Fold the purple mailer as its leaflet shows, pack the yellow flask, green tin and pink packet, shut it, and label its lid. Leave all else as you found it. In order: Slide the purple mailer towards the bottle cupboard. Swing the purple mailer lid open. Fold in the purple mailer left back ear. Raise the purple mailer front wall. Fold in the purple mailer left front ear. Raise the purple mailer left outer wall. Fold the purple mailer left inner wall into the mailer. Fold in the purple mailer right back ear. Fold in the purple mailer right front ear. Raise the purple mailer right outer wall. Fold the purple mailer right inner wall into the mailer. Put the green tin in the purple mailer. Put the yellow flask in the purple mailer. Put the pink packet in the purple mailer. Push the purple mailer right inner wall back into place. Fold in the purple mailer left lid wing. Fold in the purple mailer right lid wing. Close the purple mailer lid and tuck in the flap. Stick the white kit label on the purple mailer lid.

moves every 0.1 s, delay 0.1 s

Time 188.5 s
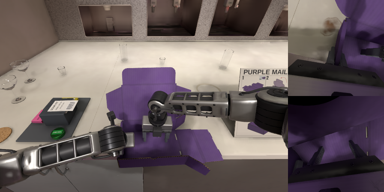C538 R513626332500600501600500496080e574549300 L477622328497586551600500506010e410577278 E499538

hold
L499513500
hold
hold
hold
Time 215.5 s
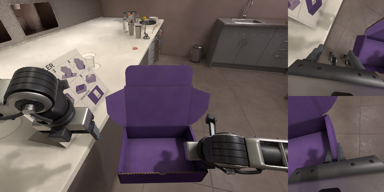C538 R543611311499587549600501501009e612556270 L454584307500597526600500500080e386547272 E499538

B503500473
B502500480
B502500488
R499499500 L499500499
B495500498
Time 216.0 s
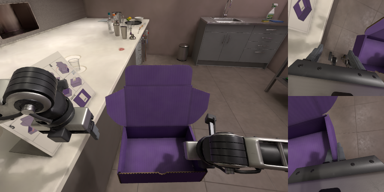C538 R542611311499587549600500501009e613556269 L454584307500597526600500500080e386547273 E499538

B485500496
B474500492
B464500490
B455500487
B447501485
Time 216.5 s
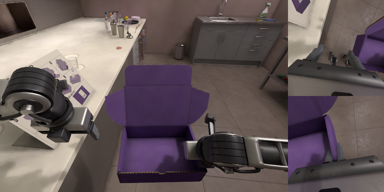C538 R542611311499587549600500501009e612556272 L454584307500597526600500500080e386547275 E499538

B441501483
B436501482
B433501481
B432501481
B432501481
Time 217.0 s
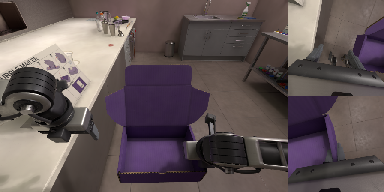C538 R542611311499587549600500501009e612556273 L454584307500597526600500500080e386547276 E499538

B434501482
B438501483
B444501484
B451501486
B459501488
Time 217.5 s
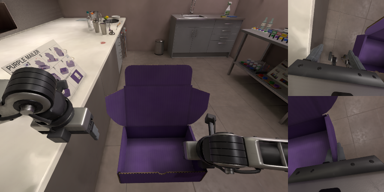C538 R542611311499587549600500501009e612556272 L454584307500597526600500500080e386547276 E499538

B468500491
B478500494
B489500497
B498500501
B501500508
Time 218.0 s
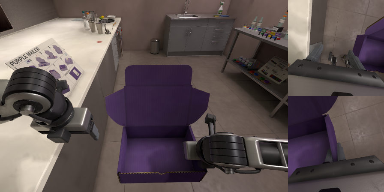C538 R542611311499587549600500501009e613556269 L454584307500596526600500500080e386547274 E499538

B501500516
B500500525
B499500533
R499500500 B499500541
L499500500500499500500 B499500547
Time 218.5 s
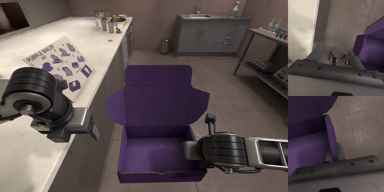C538 R542611311499587549600500501009e614556267 L454584307500597526600500500080e387547275 E499538

R499500500 B500500554
B500500560
B500500566
L500500499 B500500571
R499499500 B500500575
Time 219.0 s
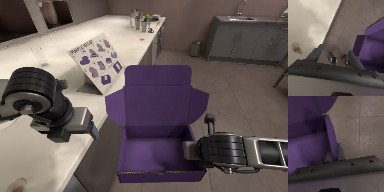C538 R542611311499587549600500501009e614556266 L453584307500597526600500501080e388547276 E499538

B500500578
B500500581
B500500583
L499500500 B500500583
B500500583
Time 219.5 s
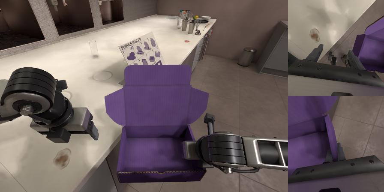C538 R542611311499587549600500501009e614556266 L453584307500597526600500501080e388547277 E499538

B500500583
B500500582
B500500579
B500500575
B500500571
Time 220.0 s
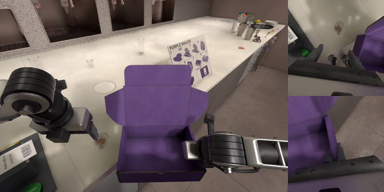C538 R542611311499587549600500501009e614556266 L453584307500597526600500501080e387547276 E499538

L501500500 B500500567
B500500562
B500500556
B500500549
R501500500 B500500542
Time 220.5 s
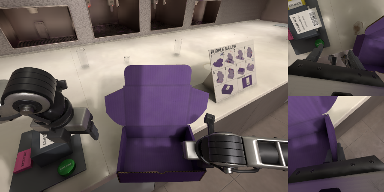C538 R542611311499587549600500501009e612556269 L453584307500597526600500501080e386547273 E499538

B500500534
B500500527
L501500500 B500500519
B500500510
R501499499
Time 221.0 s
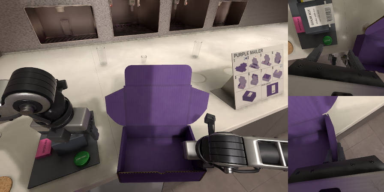C538 R542611311499587549600500501009e613556269 L454584307500597526600500501080e386547274 E499538

hold
hold
R499500500
hold
hold
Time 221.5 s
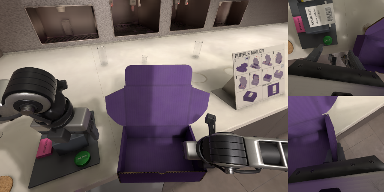C538 R542611311499587549600500501009e613556269 L454584307500597526600500501080e386547273 E499538

hold
L489518503500504500500
L479537505500508500503
L475545505500509500500
L478544505500508500500
L485544504500506500500
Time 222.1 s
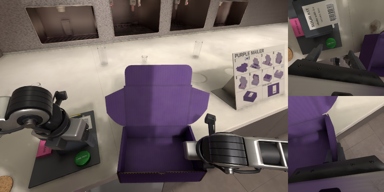C538 R542611311499587549600500501009e613556269 L447597309502597526600500492083e381549264 E499538

L492542502
L497535500
L499527500
L500523500
L501520500500501500500
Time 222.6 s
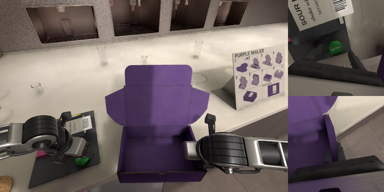C538 R542611311499587549600500501009e613556269 L442617310503597525599500487083e379554259 E499538

L500512499
hold
L500500500
L500500500500500500460
L500500500500500500460
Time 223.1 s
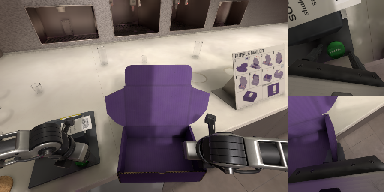C538 R542611311499587549600500501009e613556269 L442622310503597525599500486083e380556259 E499538

L500500500500500500460
L500500500500500500460
L500497500500500500490
L500483500500500500490
L500467500500500500490
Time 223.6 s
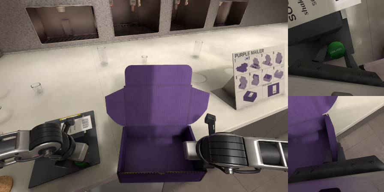C538 R542611311499587549600500501009e613556269 L442622310503597525599500486054e380556259 E499538

L500460500
L500462500
L500476500
hold
hold
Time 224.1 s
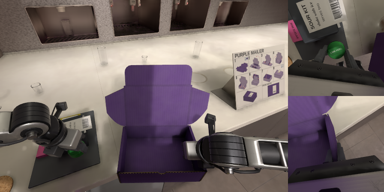C538 R542611311499587549600500501009e613556269 L442605310503597525599500486054e378550259 E499538

hold
L503479501
L509459501500499499500
L524462502500498499500
L540477502500497500500
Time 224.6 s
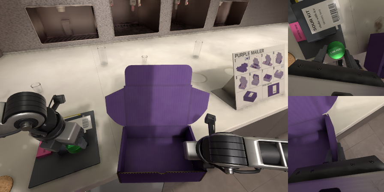C538 R542611311499587549600500501009e613556269 L444596310504597526599500486054e379548261 E499538

L550488504499497499500
L553494504499497499500
L554496504500497499500
L554496504500497498500e546501537
L553496503499497498500e546489534
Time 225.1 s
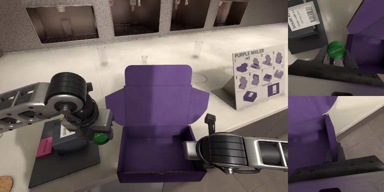C538 R542611311499587549600500501009e613556269 L469589312504597525600498492054e399553284 E499538

L552495503499497498500e547489529
L553495503500497498500e549487525
L552497503500497498500e548486520
L549502504500497499500
L544510504500497499500
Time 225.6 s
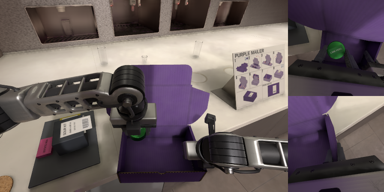C538 R542611311499587549600500501009e613556269 L498587313504597524600496498054e424547299 E499538

L529524504
L514536504
L505540504
L503537503500500499500
L502528502
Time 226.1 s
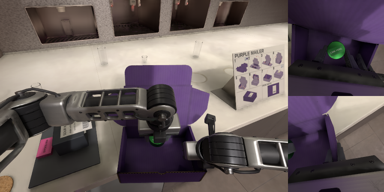C538 R542611311499587549600500501009e613556269 L512601315504597524600495501054e437552300 E499538

L501520501
L500517501
L501516501500500500511
L501509501
hold
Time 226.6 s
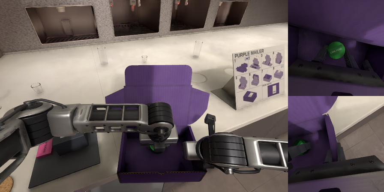C538 R542611311500587549600500501009e613556269 L512613316505597524600495501062e438558298 E499538

hold
L499498499
L499486499
L498471498
L497459497e497484505
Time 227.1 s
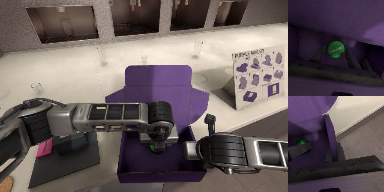C538 R542611311499587549600500501009e613556269 L512609316505597524600495501065e437557298 E499538

L494453496e496482505
L485453495499497500500
L474460494499492500500
L461477494499487501500e467481498
L450493494498483501500e459485493
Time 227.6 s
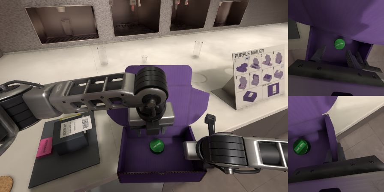C538 R542611311499587549600500501009e613556269 L504587313504597524599494509065e432547300 E499538

L445501494497481501500e453494487
L445503494497481501500e454490484
L446502494498481501500e456488481
L446502494498481501500e455493476
L445502493497481501500
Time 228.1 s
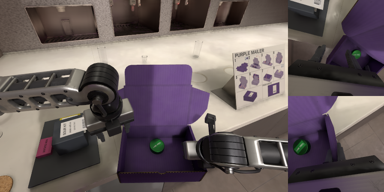C538 R542611311499587549600500501009e613556269 L475586310495598520591496542065e408540294 E499538

L445502493497481501500
L446502493498481501500
L447501495498481501500
L450501498498481501500
L455502503498481501500
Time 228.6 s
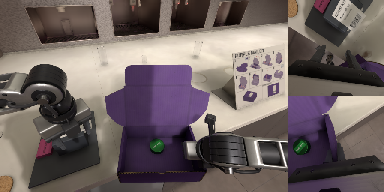C538 R542611311499587549600500501009e613556269 L446587308488599512570499571065e387539276 E499538

L462502509498481500500
L468502515498482500500
L474502522498482501500
L479501527498481501500
L484501531499481500500
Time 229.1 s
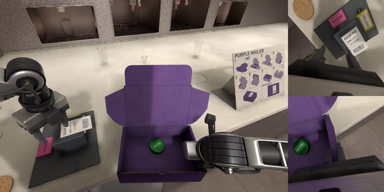C538 R542611311499587549600500501009e613556269 L428588315485599504542503591065e380538267 E499538

L487502533499481500503
L488502535499481500500
L488502536499482500500
L489502536499482500500
L489502536499482500500
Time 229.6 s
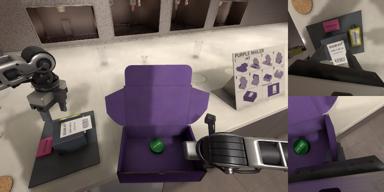C538 R542611311499587549600500501009e613556269 L421589334486599495508506600068e387539276 E499538

L489502536500481500500
L489502537500481500500
L489505537500481500500
L490511535499483500500
L492527526500487500500
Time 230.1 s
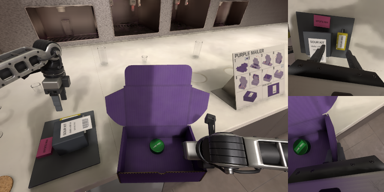C538 R542611311499587549600500501009e613556269 L415591353489599488472509596068e400539288 E499538

L495539515500492500500
L497530506
L499511502501500501500
hold
L500500500
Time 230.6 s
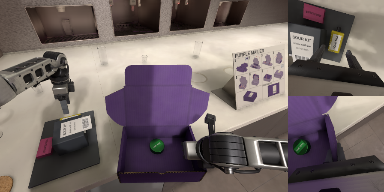C538 R542611311499587549600500501009e613556269 L413603359490599487463509592068e411543295 E499538

L500503500
L498518499
L496533497500501500500
L496535496
L498527497
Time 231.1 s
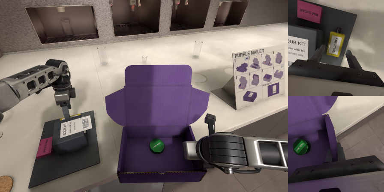C538 R542611311499587549600500501009e613556269 L412612358490599487464509593068e412546294 E499538

L498522497
L498519497
L498512498
hold
hold
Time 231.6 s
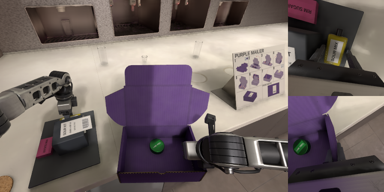C538 R542611311499587549600500501009e613556269 L411622357490599487464509593068e413552293 E499538

L500500500500500500460
L500500500500500500460
L500500501500500500460
L500500500500500500490
L501497501500500500490
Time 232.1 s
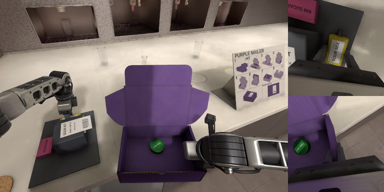C538 R542611311499587549600500501009e613556269 L411622357490599487464509593056e413552294 E499538

L502483502500500500490
L503467505
L504459506
L504461505
L502476503
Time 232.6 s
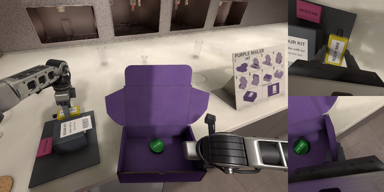C538 R542611311499587549600500501009e613556269 L412608359490599487464509593056e412546294 E499538

L501491501
hold
hold
L502478497500502500500
L503458492500505500500
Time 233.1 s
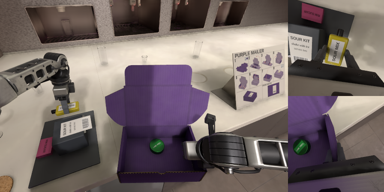C538 R542611311499587549600500501009e613556269 L413604359490599487464509593056e412544295 E499538

L506462481501510500500
L509479470501515500500
L511491464501518500500
L512496462501519500500
L512498461501519500500
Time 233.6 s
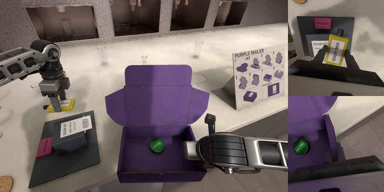C538 R542611311499587549600500501009e613556269 L417590346487599492488506599056e396539285 E499538

L512499462500519500500
L512499463500519500500
L512498463501520500500
L513498463501520500500
L513498464501519500500
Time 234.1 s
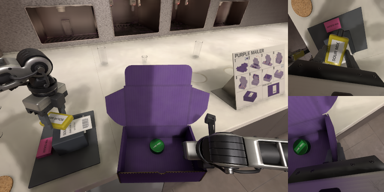C538 R542611311499587549600500501009e613556269 L423589325485599500524503597056e384539273 E499538

L516499467501519500500
L519499471500519500500
L524499476500520500500
L528498480500519500500e503498506
L532498486500519499500e509497514
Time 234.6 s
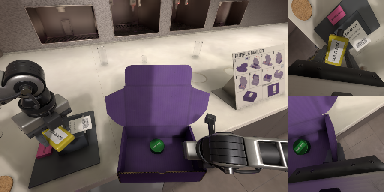C538 R542611311499587549600500501009e613556269 L433588310486599507557502582056e380539267 E499538

L536498491500519499500e515501521
L540499496499519499500e521505527
L544499499499519499500e526503531
L545499501499520499500
L546498502499520499500
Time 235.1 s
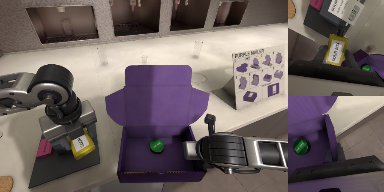C538 R542611311499587549600500501009e613556269 L454587306490599511582502557056e389539279 E499538

L546498502499519499500
L545498501500519499500
L545498501500519498500
L545499501499519498500
L545502501499519499500
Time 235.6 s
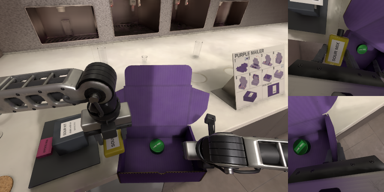C538 R542611311499587549600500501009e613556269 L479586307496599512597501525056e408540293 E499538

L544506502500518499500
L533519502500513499500
L520534502500507499500
L510541502500503499500
L505540502
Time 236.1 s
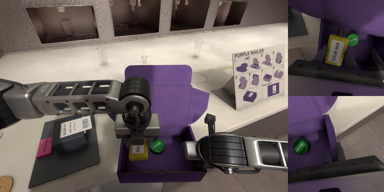C538 R542611311499587549600500501009e613556269 L496597307500599511600500501056e424544299 E499538

L502532501
L501522500
L501517500
L501516501500500500510
L500511500500500500509
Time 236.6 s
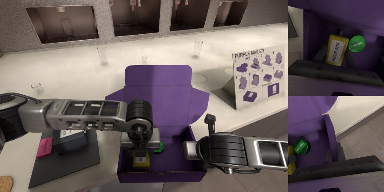C538 R542611311500587549600500501009e613556269 L498611308500599511600500501059e425552298 E499538

L500503500
L499488499
L498473499
L497460499
L495454498
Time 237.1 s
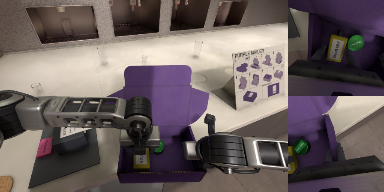C538 R542611311500587549600500501009e612556269 L497606308500599512600499501065e425551298 E499538

L488454498500497501500
L479459497500492501500
L468475498501487500500
L460491499501484500500
L456500499501482501500
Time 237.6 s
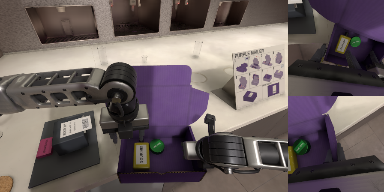C538 R542611311500587549600500501009e612556269 L486586307499599513599500514065e417540298 E499538

L456501498501482501500
L456501498502482500500
L456502499502481500500
L456502499501481501500
L456501498501482501500
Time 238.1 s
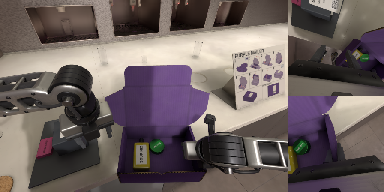C538 R542611311500587549600500501009e613556269 L462587306494599514588499547065e397540286 E499538

L456501498501482501500
L457501499501482500500
L460502500501482500500
L463502502501482501505
L466502504501482501500
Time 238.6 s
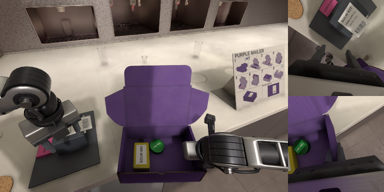C538 R542611311500587549600500501009e613556269 L439588306489599513568498574065e382539269 E499538

L469501505500482500507
L472502506500481500500
L474502508500481500505
L476502509500482500500
L477502510500482499505
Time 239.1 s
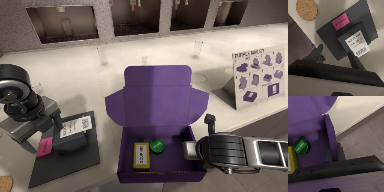C538 R542611311500587549600500501009e612556269 L424589310485598509538498592081e376538260 E499538

L479502510500482499500
L480502511499482499506
L481503511499482499500
L481503511499482500508
L481503511500482500500
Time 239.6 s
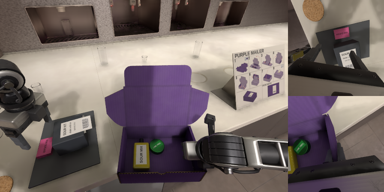C538 R542611311500587549600500501009e612556269 L413590316485599502505499600100e375538258 E499538

L481503511500482499506
L481506511500482499500
L482511511499482499500
L487526509500486500500
L492538506500492500500
